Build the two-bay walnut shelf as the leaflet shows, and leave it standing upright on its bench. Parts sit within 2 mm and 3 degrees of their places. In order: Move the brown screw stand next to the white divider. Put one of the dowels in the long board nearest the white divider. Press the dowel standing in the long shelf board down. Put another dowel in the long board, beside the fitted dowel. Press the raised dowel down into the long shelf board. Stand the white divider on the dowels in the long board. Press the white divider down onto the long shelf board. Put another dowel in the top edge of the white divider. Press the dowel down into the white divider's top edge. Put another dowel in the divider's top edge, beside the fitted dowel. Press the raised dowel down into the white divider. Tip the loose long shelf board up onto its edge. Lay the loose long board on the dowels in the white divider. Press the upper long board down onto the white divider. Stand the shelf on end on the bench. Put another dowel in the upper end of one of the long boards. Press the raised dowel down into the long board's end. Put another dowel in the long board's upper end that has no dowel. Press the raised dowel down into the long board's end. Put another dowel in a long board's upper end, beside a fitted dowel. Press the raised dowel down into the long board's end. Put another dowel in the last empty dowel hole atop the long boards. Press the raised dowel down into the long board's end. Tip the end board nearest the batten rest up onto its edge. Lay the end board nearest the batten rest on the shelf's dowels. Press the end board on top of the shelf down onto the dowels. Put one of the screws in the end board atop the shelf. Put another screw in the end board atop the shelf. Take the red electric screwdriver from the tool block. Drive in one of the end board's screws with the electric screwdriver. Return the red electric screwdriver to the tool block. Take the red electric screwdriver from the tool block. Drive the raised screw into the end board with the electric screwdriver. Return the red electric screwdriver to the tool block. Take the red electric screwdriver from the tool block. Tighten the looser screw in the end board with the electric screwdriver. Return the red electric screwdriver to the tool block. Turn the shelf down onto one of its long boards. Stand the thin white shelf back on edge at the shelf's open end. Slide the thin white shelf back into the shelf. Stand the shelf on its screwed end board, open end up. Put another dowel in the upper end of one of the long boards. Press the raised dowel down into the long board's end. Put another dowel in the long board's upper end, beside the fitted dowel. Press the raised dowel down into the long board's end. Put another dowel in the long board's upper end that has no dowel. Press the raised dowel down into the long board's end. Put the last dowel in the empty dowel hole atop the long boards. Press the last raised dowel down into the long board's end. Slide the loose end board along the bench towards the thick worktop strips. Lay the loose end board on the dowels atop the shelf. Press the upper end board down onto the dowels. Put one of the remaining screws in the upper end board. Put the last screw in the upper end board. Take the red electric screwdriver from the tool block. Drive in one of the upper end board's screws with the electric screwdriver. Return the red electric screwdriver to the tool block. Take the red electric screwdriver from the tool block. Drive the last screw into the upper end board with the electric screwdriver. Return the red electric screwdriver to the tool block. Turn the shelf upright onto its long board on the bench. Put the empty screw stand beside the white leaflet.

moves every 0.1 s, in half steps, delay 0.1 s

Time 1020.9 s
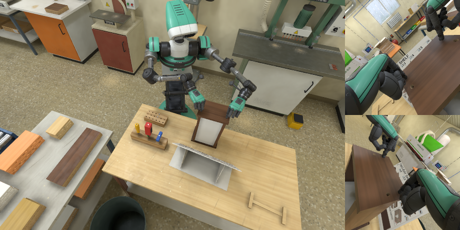C552 R554713423518594470548465420000t521544581i517549625m506544574r490540566l478539560e470713498 L596713411480594473559534573000t521456580i517453624m506456574r490460566l478461560e613700517

hold
Li499491502
Ri500498499 Li499490502
L498552482
R506546485i500499500 L498534484i498489502
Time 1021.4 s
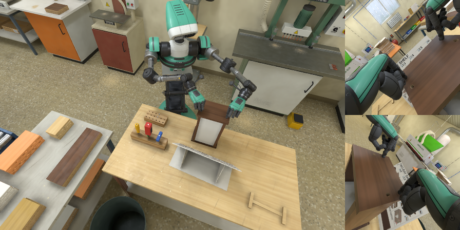C552 R554713423518594471548465420000t521544580i517548624m506544574r490540566l478539560e470713498 L596713411479594473559534573000t521456580i517452624m506456574r490460566l478461560e613700517

R506538487 L496512487
R506528489 L489492492i498489502
R503518490i500499500 L478476501i499490502
R501508496 L462478513i500498500
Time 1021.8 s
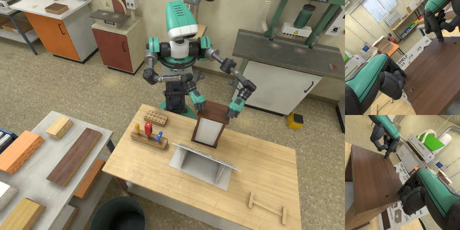C552 R555713422517595473549468419000t521544580i518545624m506544574r490540566l478539560e471712498 L593711411481595476560531574000t521456580i516446626m506456574r490460566l478461560e613699517

R498498500 L445492521i501505499
R498488502i500502501 L434502524i501506498
R497480506 L430502523
R493484507i500501500 L439502520
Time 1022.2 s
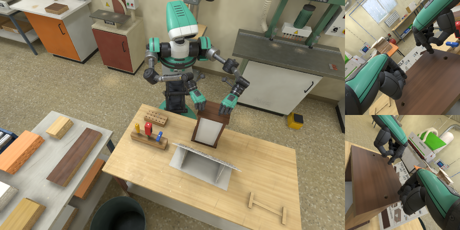C552 R555711423516595474549469418000t521544581i518547624m506544574r490540566l478539560e471710498 L580710415481595476559531574000t521456580i517452624m506456574r490460566l478461560e618701520

R491492509 L449500517
R493500505 L470502510
hold
L500504500
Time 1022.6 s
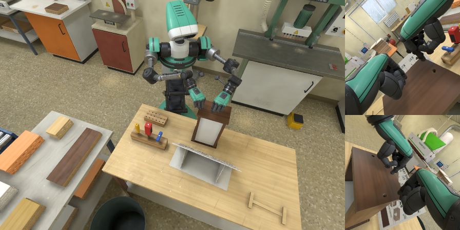C552 R553710424516595474549469419000t521544580i518545624m506544574r490540566l478539560e470710498 L573709417481595476559531574000t521456580i517452624m506456574r490460566l478461560e619702520

hold
hold
hold
R500514500 L506514501
R500528500 L510528499
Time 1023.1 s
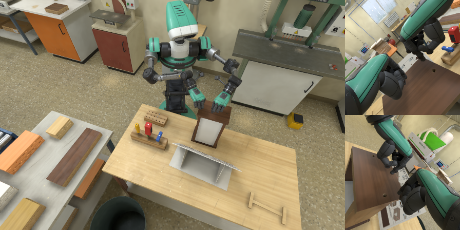C552 R553710424516595474549469419000t521544580i518545624m506544574r490540566l478539560e470711498 L573710417481595476560531574000t521456580i517452624m506456574r490460566l478461560e619702521

R500534498 L509532495
R503528494 L503526494
R503528494 L501528494i499496501
R503534492 L501536492
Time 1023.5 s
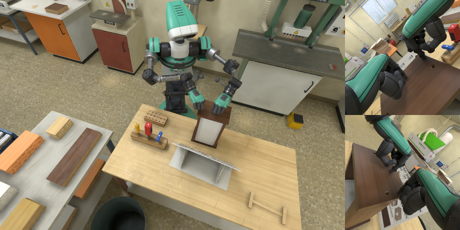C552 R553713424517595473549468419000t521544580i518546624m506544574r490540566l478539560e469713498 L575713417480595474559532574000t521456580i517452624m506456574r490460566l478461560e620704521

R506538489 L500540488i500501500
R506542487i499502501 L500544486
R506544487 L500546486i500502500
Li500499500
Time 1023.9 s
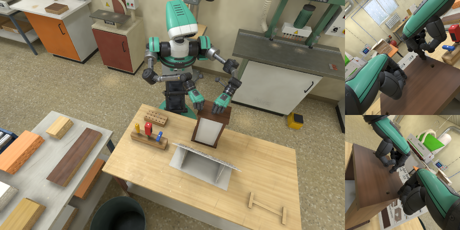C552 R553713424517594471549467419000t521544580i517546624m506544574r490540566l478539560e469714498 L575713417480594473559534573000t521456580i517452624m506456574r490460566l478461560e620705521

Ri499503501 Li500501500
L500544486
Li500499500
R506546485 L500546486i500501500
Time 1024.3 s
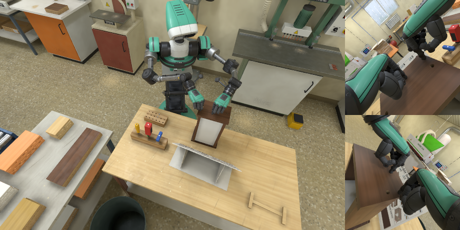C552 R553713424518594471549466419000t521544581i517547624m506544574r490540566l478539560e469714498 L575713418480594473559534573000t521456580i517452625m506456574r490460566l478461560e620705521

R506548483 L500548484
R507550481 L500552482i500499500
Li500502499
R509552481 L500554482
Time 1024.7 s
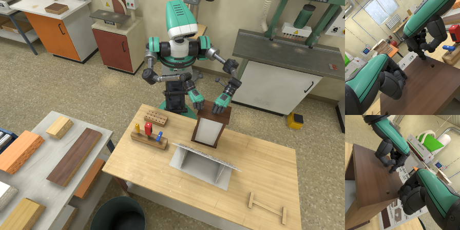C552 R553713424518594471549466419000t521544581i517547624m506544574r490540566l478539560e469714498 L575713417479594473559534573000t521456580i517452624m506456574r490460566l478461560e620705521

L502556484
R508552483 L502556486i500501500
R508554485 L500556486
Ri499503501 Li500503499
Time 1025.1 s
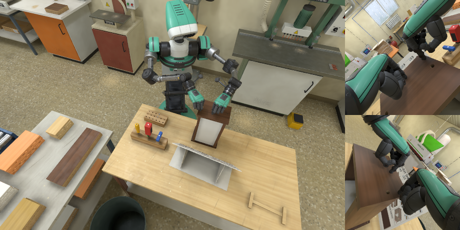C552 R553713424518594471548466419000t521544581i517547624m506544574r490540566l478539560e469714498 L575713418479594472559535573000t521456580i517452625m506456574r490460566l478461560e620706521

R509552481 L498556482i500501499
hold
Li500501499
Li500503499
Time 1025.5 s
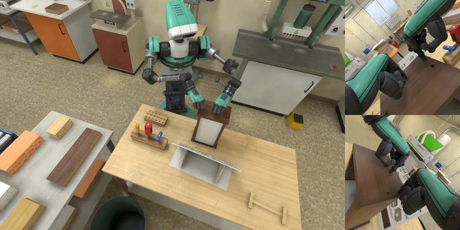C552 R553713424518594471548466419000t521544581i517548624m506544574r490540566l478539560e469714498 L575713417479594472559535573000t521456580i517452624m506456574r490460566l478461560e620705521

L500556484
R508550483 L500552484
R506532485 L500536486i501506498
R508510489 L501514490
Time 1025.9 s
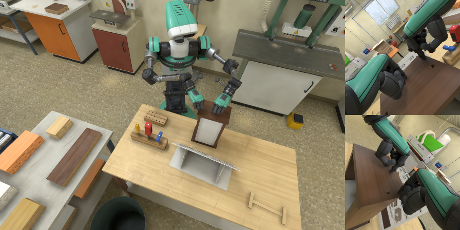C552 R553713424517594472549467419000t521544581i517548625m506544574r490540566l478539560e469714498 L575713417480594473559534573000t521456580i517452624m506456574r490460566l478461560e620705521

R513490490 L507494493i501507497
R521474493 L517476494
R539472493i500501500 L537472493i501504498
R557484493i500498500 L554482489i499497501
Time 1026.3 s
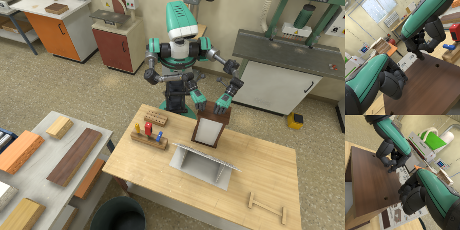C552 R558710422516595474549470418000t521544581i517550625m506544574r490540566l478539560e475709498 L579710415481595476560531574000t521456580i519459621m506456574r490460566l478461560e619702520

R566498487e563462510 L565498482i499496502
R569504481e563452514 L563502478i499496502
R561502480e562452518 L557502477i500498501
R548500484e556464522 L547502482i499497501
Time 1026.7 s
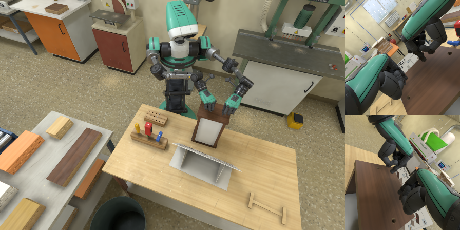C552 R571710419515595474549470418000t521544581i517547624m506544574r490540566l478539560e489700501 L592709412480595476560531574000t521456580i518455624m506456574r490460566l478461560e615698518

R527498492e534478515 L527500492
Re511492506
hold
hold
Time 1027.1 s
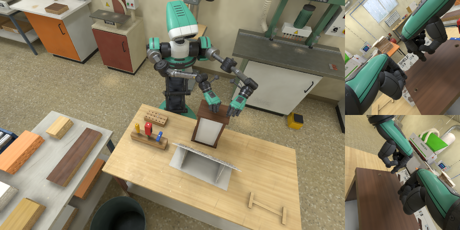C552 R575709418516595474549469418000t521544581i517547624m506544574r490540566l478539560e494697503 L595709411481595476560531574000t521456580i517452624m506456574r490460566l478461560e612697517

hold
hold
R502502500
L500500500
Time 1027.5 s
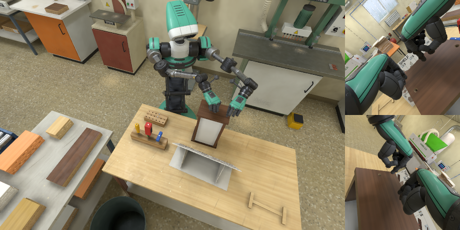C552 R575709418516595474549469418000t521544581i517547624m506544574r490540566l478539560e494697503 L595709411481595476560531574000t521456580i517452624m506456574r490460566l478461560e612697517

hold
hold
R500516500 L504516503
R500530502e483508494 L510530503
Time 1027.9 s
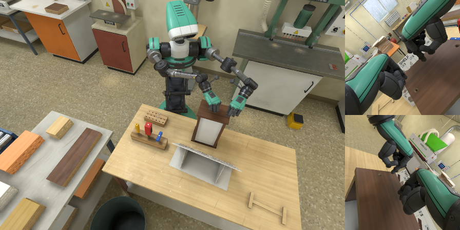C552 R575710418516595474549469419000t521544581i517547624m506544574r490540566l478539560e493697503 L595710411481595476560531574000t521456580i517452624m506456574r490460566l478461560e613697517

R500534498e482508496 L510534501
R501528496e492504497 L504526497
R503528494e498502502 L501530496i500501500
R503534490 L499536492
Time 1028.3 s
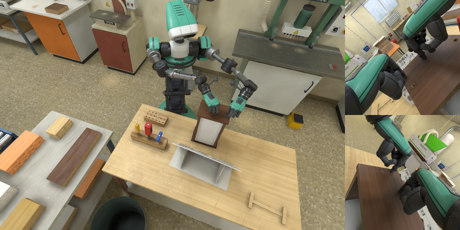C552 R575713418517595472549468419000t521544581i517548625m506544574r490540566l478539560e491697502 L597713411480595474559532574000t521456580i517451625m506456574r490460566l478461560e614700518

R506540489i500501500 L500540488i500502499
R506544487 L498544486
R506544487 Li500501500
Ri500501500 L500544488i500499500
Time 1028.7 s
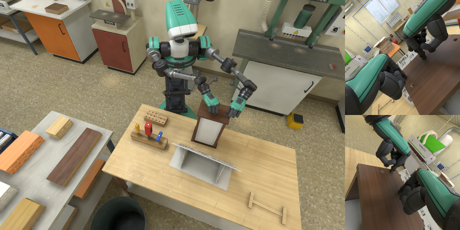C552 R575713418518594471549466419000t521544580i517547624m506544574r490540566l478539560e491697502 L597713411480594473559534574000t521456580i517452624m506456574r490460566l478461560e614700518

hold
hold
R506546487e502504500 L498546486
R508548485e506502503 L500548484
R508550485e506504503 L500550484
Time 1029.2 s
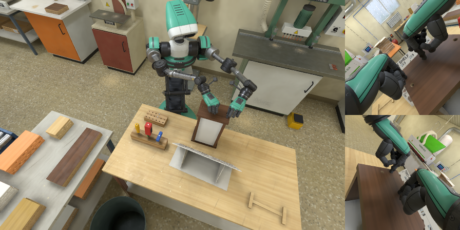C552 R575713418518594471549466419000t521544580i517547624m506544574r490540566l478539560e491696502 L597713411480594473559534574000t521456580i517452624m506456574r490460566l478461560e614700517

R508550483e510506503
R508552485e506508501 L500552484
Re502508500 L500552486i500498501
R508552489
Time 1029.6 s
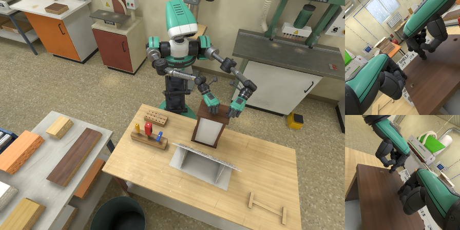C552 R575713418518594471548466419000t521544580i517547624m506544574r490540566l478539560e491695502 L597714411480594473559534573000t521456580i517453624m506456574r490460566l478461560e614701517

R506554489i500502501 L498554486
Ri500502501 Li500501500
R508552483
Ri500501500 L496554481i501502499
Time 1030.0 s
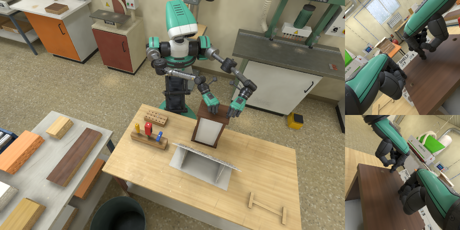C552 R575713419518594471548466419000t521544581i517550625m506544574r490540566l478539560e490695502 L597713412480594472559534573000t521456581i517450625m506456574r490460566l478461560e615701518

R509554481 Li501503499
L496554481
Ri500501500 Li501503499
R508550485 L498552484i501503499
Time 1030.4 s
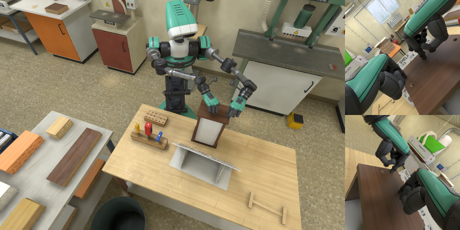C552 R575713418518594471548466420000t521544580i517548625m506544574r490540566l478539560e490695502 L597713411479594472559534573000t521456580i517451625m506456574r490460566l478461560e614701518

R506540487e506500501 L498542486
R506526489i500502500e503490504 L498528488i501504499
R503512492e504484503 L497514492
R501498496i500504501e501484504 L498498498i501504499
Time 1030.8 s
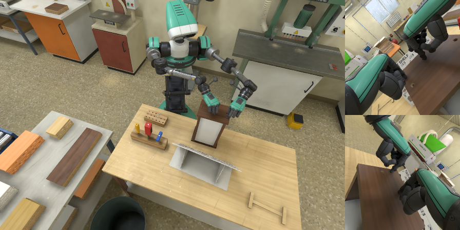C552 R575713418517595473549468419000t521544580i517547624m506544574r490540566l478539560e490692502 L597713411480595475559532574000t521456580i517453624m506456574r490460566l478461560e614700518

R500478500 L500478500i500502499
R500458502i499505501 L500458502
R499452506i499502501 L497452504i499498501
R499460504i500501500 L497460504
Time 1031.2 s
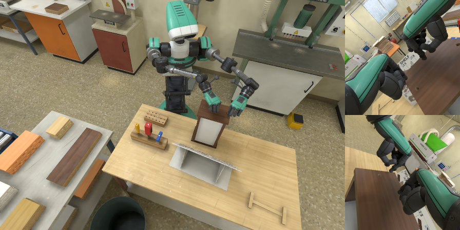C552 R575706418516595474549469418000t521544581i517548625m506544574r490540566l478539560e492688504 L597706411481595476560531574000t521456580i518454624m506456574r490460566l478461560e611694517

R500478500 L498480502
R500496498i500499500 L500496498i500499500
hold
hold
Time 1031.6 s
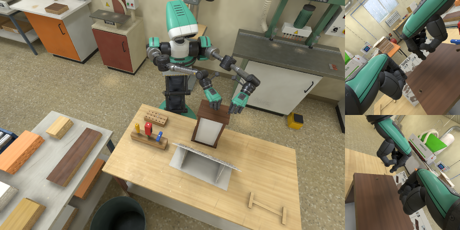C552 R575704418516595474549469418000t521544581i517548625m506544574r490540566l478539560e493687505 L597704411481595476560531574000t521456580i517453624m506456574r490460566l478461560e609692516

hold
Lt499500508i499492503m500500504
Lt498508529i500473505m499497520
Lt495533542i501455502m499477541l501500500
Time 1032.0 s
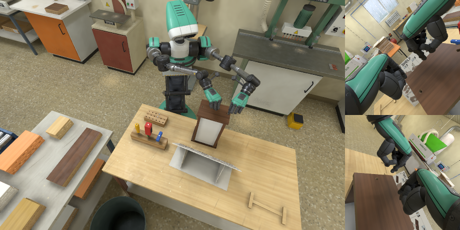C552 R575704418516595474549469419000t521544581i517548624m506544574r490540566l478539560e493687505 L596703411481595476560531574000t520456591i516442627m506457581r490460566l478461560e609692516

Lt495551533i503454497m500445544
Lt497545515i505470496m501448529
Lt499527500i502485496m501465508
Lt499511498i504495499m501484500
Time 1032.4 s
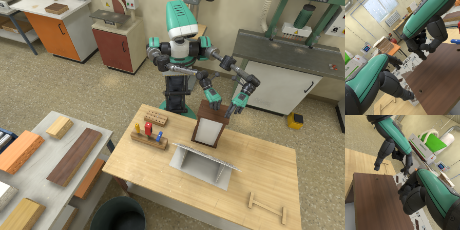C552 R575704418516595474549469419000t521544581i517548624m506544574r490540566l478539560e493687505 L596704411481595476560531574094t516508624i521396625m506403626r490460566l478461560e609692516

Lm500491500
hold
Lt500501500m500498500
hold
B504495494
